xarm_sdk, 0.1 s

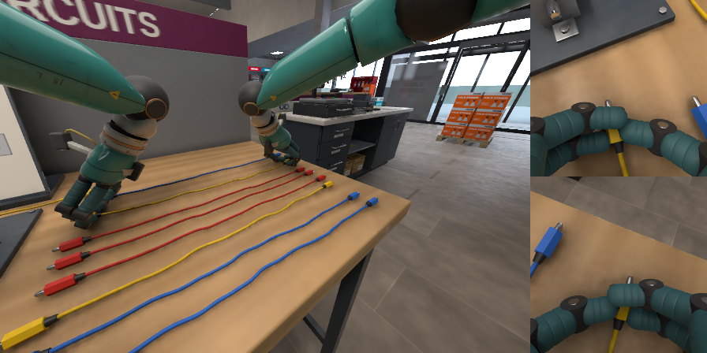R 638 -332 857, 24 -55 -80, -82 -56 14, 0, tips 0 -9 128, 12 0 126, -12 13 130. L 559 138 857, 1 58 -81, 97 -21 -14, 0, tips 0 9 128, 12 -2 127, -12 -13 130. Base. Head -26 26. Camera 190 -40 1061, 81 -39 -43, -44 -90 0
right.set_servo_cartesian([637.6, -332.4, 857.2, 170.0, -35.6, -50.0])
right.set_gripper_position(0)
right.move_thumb(0.0, -9.3, 127.8)
right.move_index(11.5, 0.4, 125.8)
right.move_middle(-11.5, 12.9, 130.0)
left.set_servo_cartesian([559.4, 137.5, 857.1, -170.1, -34.5, 72.0])
left.set_gripper_position(0)
left.move_thumb(0.0, 9.3, 128.4)
left.move_index(11.5, -2.2, 126.9)
left.move_middle(-11.5, -13.3, 130.3)
base.move(0.0, 0.0, 0.0)
head.move(-25.8, 25.8)

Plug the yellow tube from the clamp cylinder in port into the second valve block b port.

right.set_servo_cartesian([638.4, -330.4, 869.0, 170.4, -33.9, -50.2])
right.move_thumb(0.0, 3.7, 119.8)
right.move_index(11.5, -4.6, 123.8)
right.move_middle(-11.5, -2.1, 123.0)
left.set_servo_cartesian([560.7, 138.0, 864.1, -170.2, -34.6, 72.2])
left.move_thumb(0.0, -4.7, 119.4)
left.move_index(11.5, 3.8, 124.9)
left.move_middle(-11.5, 2.7, 122.3)
base.move(-0.1, 0.0, 0.0)
head.move(-25.7, 25.7)
